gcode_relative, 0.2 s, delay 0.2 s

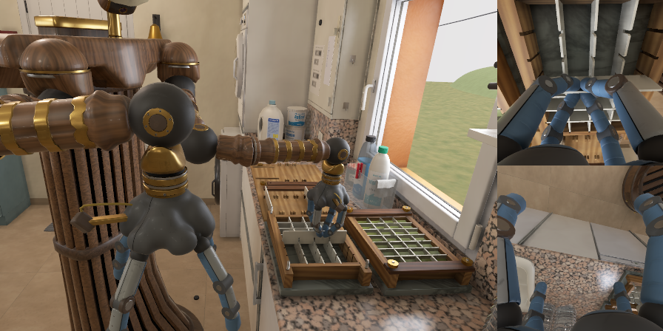R 615 -469 323, 0 0 -100, 0 100 0, 195, tips 0 -110 179, 109 0 179, 0 109 179, -109 0 179. L 706 180 117, -2 -1 -100, -24 -97 2, 7, tips 0 14 178, 13 1 178, -1 -13 178, -13 0 179. Base. Camera 895 -788 697, -41 84 -35, 89 45 4

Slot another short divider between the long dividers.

T2 G91 G1 X0.3 Y-0.4 Z-12.7 A0.0 B0.0 C0.0 S0.0
